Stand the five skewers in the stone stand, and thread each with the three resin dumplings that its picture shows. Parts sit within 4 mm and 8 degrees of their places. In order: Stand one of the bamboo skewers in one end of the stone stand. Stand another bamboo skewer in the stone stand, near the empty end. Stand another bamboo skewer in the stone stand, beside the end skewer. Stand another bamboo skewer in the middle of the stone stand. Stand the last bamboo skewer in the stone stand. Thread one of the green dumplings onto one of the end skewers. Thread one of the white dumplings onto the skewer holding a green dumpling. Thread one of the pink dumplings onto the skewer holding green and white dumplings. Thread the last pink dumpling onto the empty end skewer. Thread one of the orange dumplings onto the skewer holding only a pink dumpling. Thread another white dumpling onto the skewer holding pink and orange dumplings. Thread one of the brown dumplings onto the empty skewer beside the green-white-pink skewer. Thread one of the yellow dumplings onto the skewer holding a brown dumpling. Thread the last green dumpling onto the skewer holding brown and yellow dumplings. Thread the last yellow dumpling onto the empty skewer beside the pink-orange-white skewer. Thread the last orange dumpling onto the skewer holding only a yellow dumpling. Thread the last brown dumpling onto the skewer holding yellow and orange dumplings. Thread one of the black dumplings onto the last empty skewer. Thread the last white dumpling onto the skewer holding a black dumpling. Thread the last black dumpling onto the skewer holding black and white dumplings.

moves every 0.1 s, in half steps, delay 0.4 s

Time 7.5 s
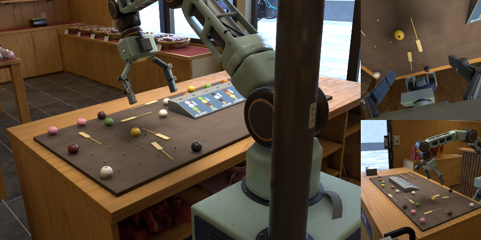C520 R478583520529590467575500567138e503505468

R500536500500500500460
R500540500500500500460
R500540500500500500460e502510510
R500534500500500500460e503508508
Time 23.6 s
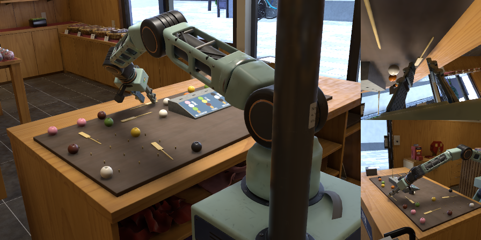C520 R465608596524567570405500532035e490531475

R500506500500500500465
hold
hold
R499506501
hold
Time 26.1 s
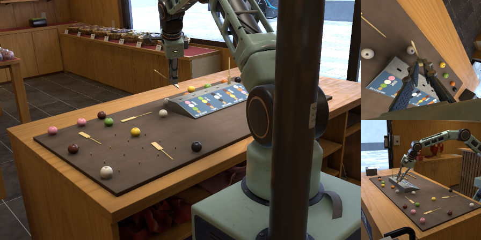C520 R492586589495589545485455588014e521504476

R538496492491536541500
R540496494491536541500
R540498494492536543500
R535504495492536543500
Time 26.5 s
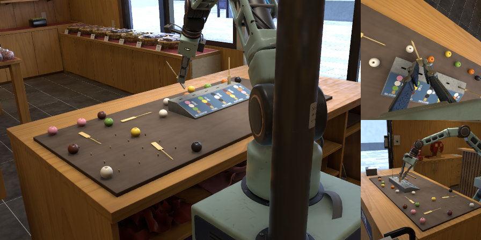C520 R501585587477587543529464588014e536498474

R532508495492534540500
R525514497493528533500
R514518497495518523500
R506516500496510513500
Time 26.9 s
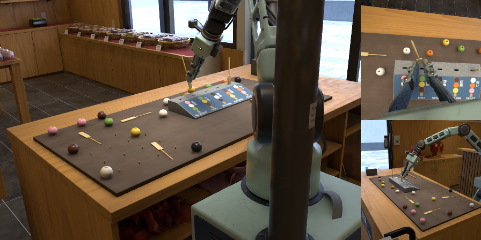C520 R508584586464581546558481579014e545496472

hold
hold
hold
R499502499501502499500
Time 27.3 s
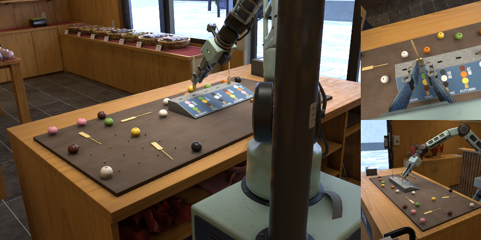C520 R513588585456574550575500567014e556496472

R496506499503502497500
R493510499506502494500
R494510500506502494500
R497508500
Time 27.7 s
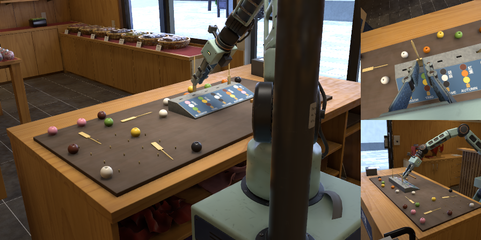C520 R513588585456574550575500566014e556496472

R500508500
R500510500
R500510500
R500510500
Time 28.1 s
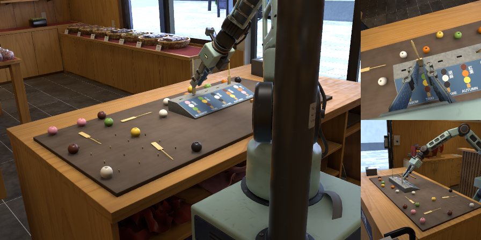C520 R512590585459574554576495565014e555496471

R500510500
R500512500
R500512500
R500512500
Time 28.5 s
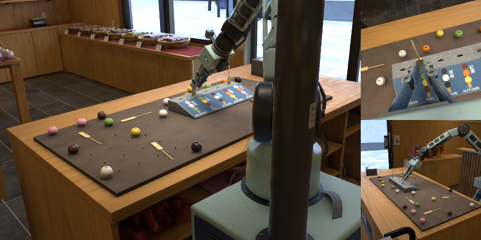C520 R512592585459574554576495565014e555496472

R500510500
R500510500
R500508500
R500506500
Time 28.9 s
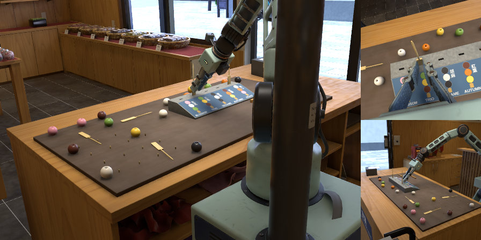C520 R512594585459574553576495565014e556497473

R500506500
R500506500
R500508500
R500510500
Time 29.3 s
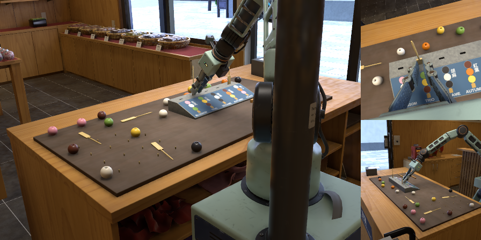C520 R512596585459574553576495565014e556498473

R500500500
hold
hold
hold
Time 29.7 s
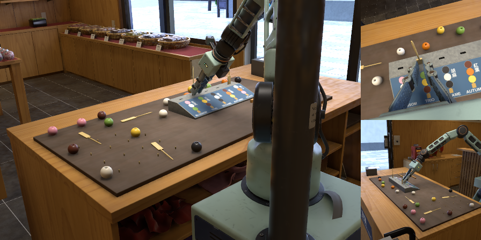C520 R512596585459573554576495565014e557499474

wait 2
R501500501500490500500
R503500503500482500500
R504500501500486500500
hold
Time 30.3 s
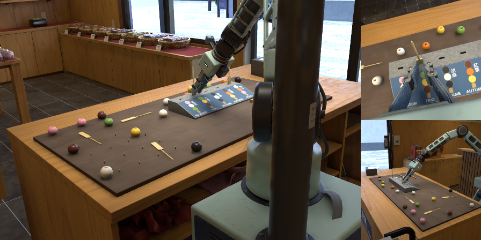C520 R512596585459574553576495565014e556499474

hold
R501500499500500500521
hold
hold
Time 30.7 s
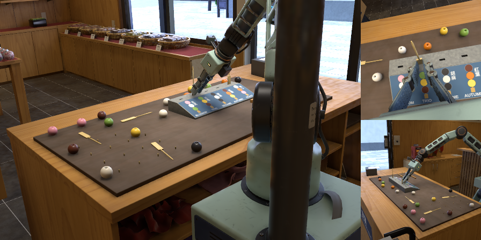C520 R512596585455574550570495571014e559501475

hold
R499500501
hold
R501498499
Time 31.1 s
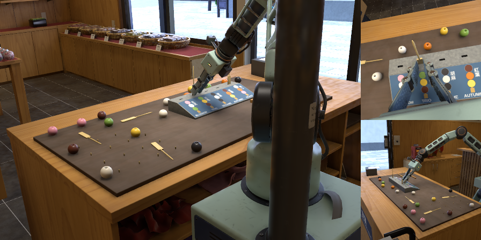C520 R513596585455574550570495571026e560501475

R506482491
R510464481500498500500
R509448464499492499500
R505442449499484499500
